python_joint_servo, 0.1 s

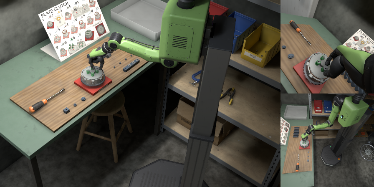R joints 1 5 102 -67 9, 495 -197 976, -1 0 -100, 99 -13 0, 9, tips 11 30 125, 19 64 125, 6 44 72, -10 42 64. Torso joints 928. Base. Camera -66 1321 2317, 15 -71 -69, -97 -24 4
arm.servo_j([0.024, 0.094, 1.784, -1.173, 0.155])
arm.gripper.move(0.009)
arm.move_thumb(0.011, 0.030, 0.125)
arm.move_index(0.019, 0.064, 0.125)
arm.move_middle(0.006, 0.044, 0.072)
arm.move_ring(-0.010, 0.042, 0.064)
torso.move(0.928)
base.move(0.000, 0.000, 0.000)

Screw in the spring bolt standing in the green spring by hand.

arm.gripper.move(0.001)
arm.move_thumb(0.002, 0.036, 0.125)
arm.move_index(0.029, 0.058, 0.125)
arm.move_middle(0.006, 0.044, 0.073)
arm.move_ring(-0.010, 0.042, 0.066)
